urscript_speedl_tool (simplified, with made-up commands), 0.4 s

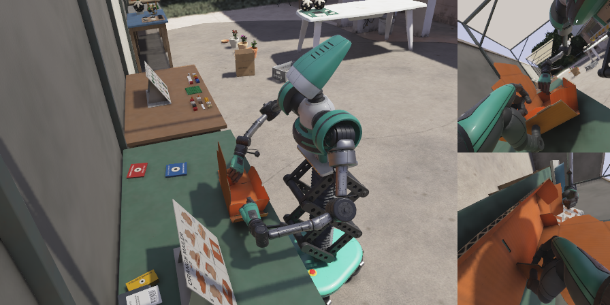R -82 1089 1473, -59 80 -14, 20 -2 -98, 0, tips 16 34 107, 20 48 106, 6 45 63, -10 43 56, -22 42 50. L 7 1040 1170, -16 70 69, 18 71 -68, 28, tips 14 -18 106, 16 -78 107, 6 -43 74, -10 -40 66, -21 -39 60. Base. Camera 1122, -4 53 85, 100 8 0

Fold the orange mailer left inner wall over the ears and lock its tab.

right: speedl(in_tool([0.000, 0.000, 0.000, 0.00, 0.00, 0.00]), a=5)
right: rq_move(255)
right: set_thumb([0.000, 0.000, 0.000])
right: set_index([0.000, 0.000, 0.000])
right: set_middle([0.000, 0.000, 0.000])
right: set_ring([0.000, 0.000, 0.000])
right: set_little([0.000, 0.000, 0.000])
left: speedl(in_tool([0.004, -0.138, 0.027, -0.07, 0.00, 0.00]), a=5)
left: rq_move(175)
left: set_thumb([0.006, 0.005, 0.000])
left: set_index([0.000, 0.000, 0.000])
left: set_middle([0.000, 0.000, 0.000])
left: set_ring([0.000, 0.000, 0.000])
left: set_little([0.000, 0.000, 0.000])
set_base([0.000, 0.000, 0.002])
